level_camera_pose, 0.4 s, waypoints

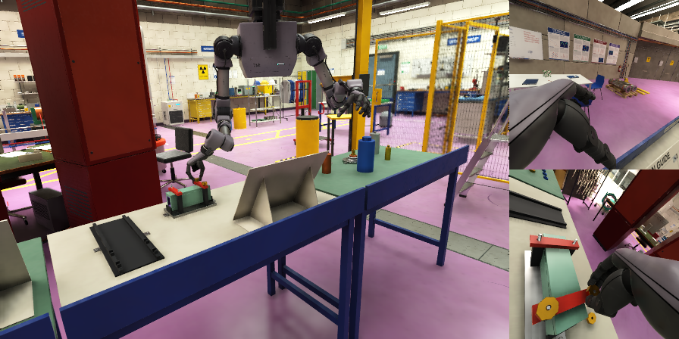R -303 442 1399, 0 100 -1, -99 0 14, 17, tips 13 31 123, 22 60 124, 5 65 125, -12 43 56, -28 40 51. L 386 141 1268, -58 66 -48, -43 24 87, 96, tips 15 12 123, 26 -105 124, 5 -106 125, -16 -106 122, -40 -102 103. Base. Camera 569, -1 28 96, 100 4 0
R424611600500600499401500514017t500500500i500500500m500500500r500500500l500500500 L597535567442566452457524587096t500500500i500500500m500500500r500500500l500500500 B500500500

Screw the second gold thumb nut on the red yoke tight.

R424611601500600500401500515019t499499500i500501500m500501500r500499501 L597535567442566453457524587096
